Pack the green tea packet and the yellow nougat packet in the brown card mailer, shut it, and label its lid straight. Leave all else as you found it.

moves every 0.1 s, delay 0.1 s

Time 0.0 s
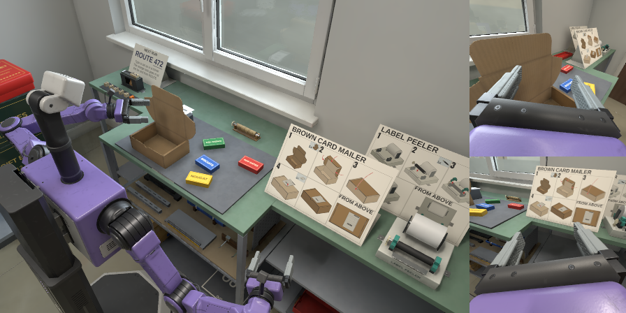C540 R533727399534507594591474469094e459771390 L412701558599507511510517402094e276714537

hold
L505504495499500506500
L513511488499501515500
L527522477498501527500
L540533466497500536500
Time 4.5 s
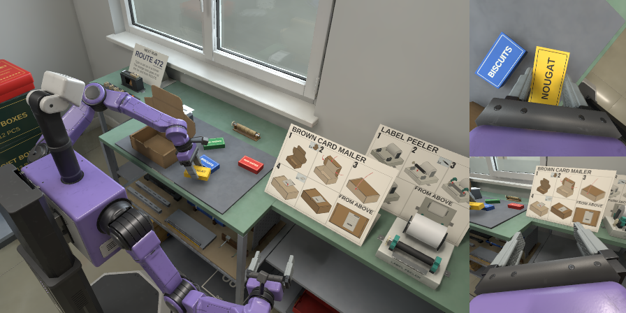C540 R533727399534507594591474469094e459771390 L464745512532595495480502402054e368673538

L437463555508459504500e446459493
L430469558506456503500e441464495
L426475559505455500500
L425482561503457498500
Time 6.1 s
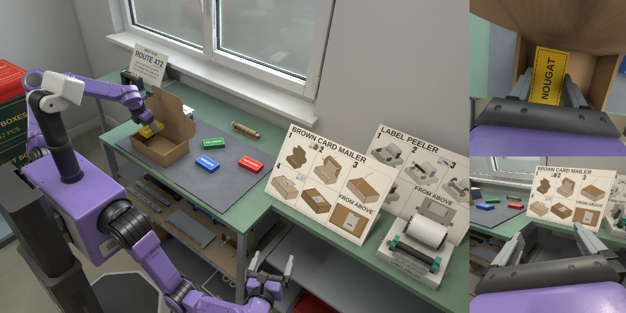C540 R533727399534507594591474469094e459771390 L409732567522594526577500436054e315664543

L501506500
L502518501
L502531501
L503541502e511508508
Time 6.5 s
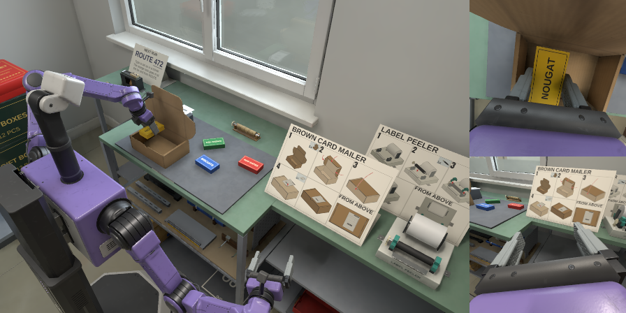C540 R533727399534507594591474469094e459771390 L409734567522594526577500437054e315664543

L502544502e512509509
L502542502e512509509
L502535502
L501529501
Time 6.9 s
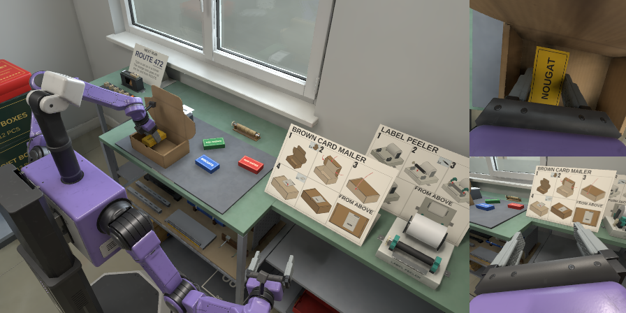C540 R533727399534507594591474469094e459771390 L410747568521594526577500437054e319666546

L501521501
hold
hold
hold
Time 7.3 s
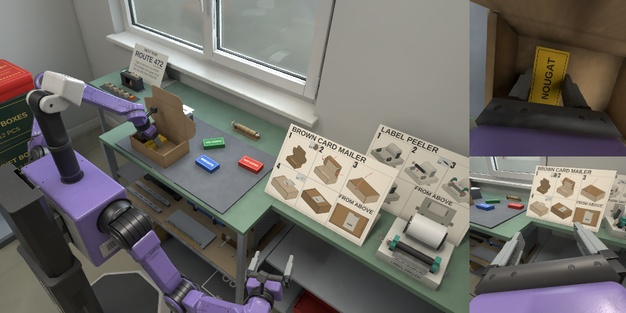C540 R533727399534507594591474469094e459771390 L410754569522594526577500437054e321668548

hold
hold
L500500500500500500520
hold
hold
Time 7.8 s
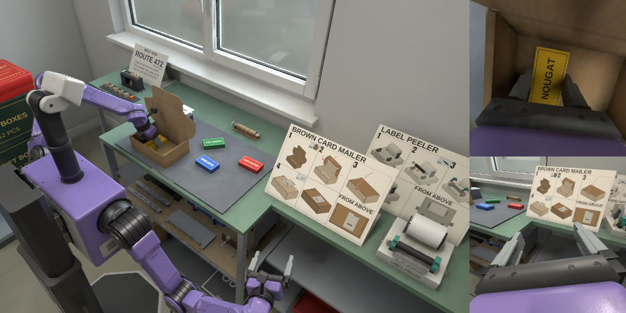C540 R533727399534507594591474469094e459771390 L410754569522594526577500437068e321669548

hold
L499494500
L499483499
L498469498
L498459497
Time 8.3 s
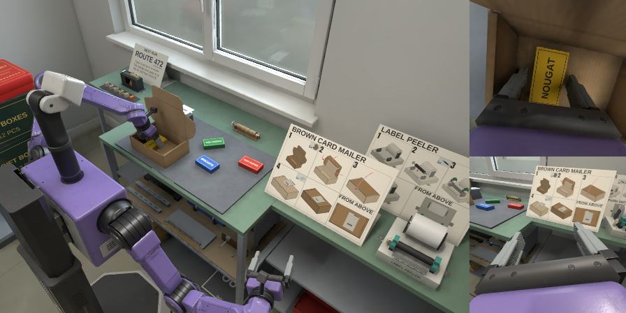C540 R533727399534507594591474469094e459771390 L410753569522594526577500437074e321668547

L497457497
L498461497
L498471498
hold
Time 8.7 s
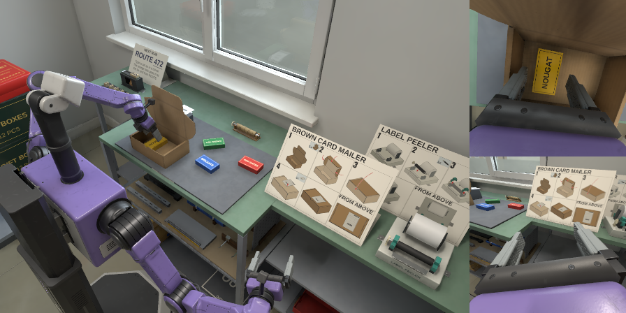C540 R533727399534507594591474469094e459771390 L409741568522594526577500437074e317665545

hold
hold
hold
hold
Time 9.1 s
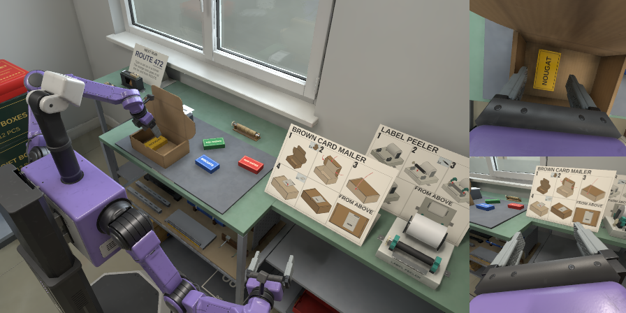C540 R533727399534507594591474469094e459771390 L409736567522594526577500437074e316664543

R500499500 L500499500
R500495500e500496500 L500495500e501494499
R500490500e500490500 L500490500e501488499
R500483500e500483500 L500483500e501482499
R500477500e500477500 L500477499e500476500
R500471500e501472500 L500471499e500472499
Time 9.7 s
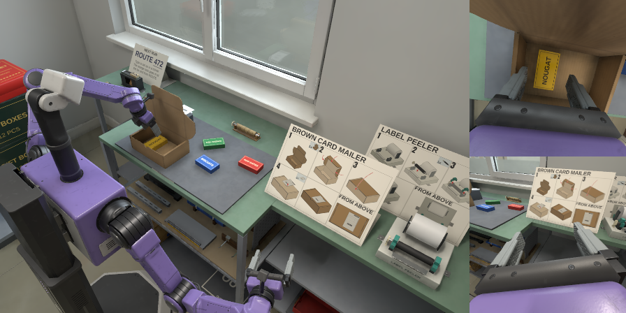C540 R533725399534507594591474469094e460769390 L409734567522594526577500437074e316662543

R500465500e502469499 L500465500e499469499
R499464500e502468499 L500465500e499468499
R499465500e502468499 L500465500e499468499
R499467500e501469500 L499467500e499469499
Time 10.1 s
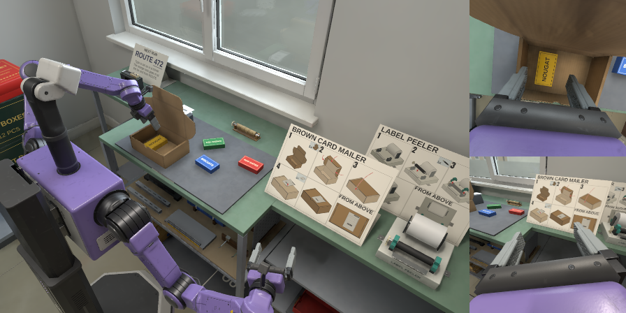C540 R533716399534507594591474469094e460760389 L409725567522594526577500437074e316653543

R500470500e500470500 L500469500e500470500
R500470500e500470500 L500470500e500470500
R500471500e500470500 L500471500e500470500
R500470500e500470500 L500470500e500470500
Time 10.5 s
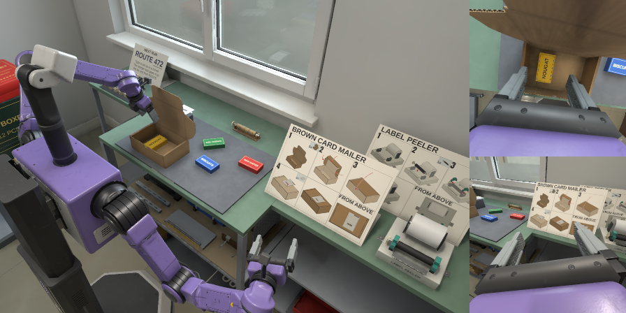C540 R533706399534507594591474469094e460751389 L409715567522594526577500437074e316644543

R500471500e500470500 L499471500e500470500
R500469500e500470500 L500470500e500470500
R500470500e500470500 L500471500e500470500
R500470500e500470500 L500470500e500470500
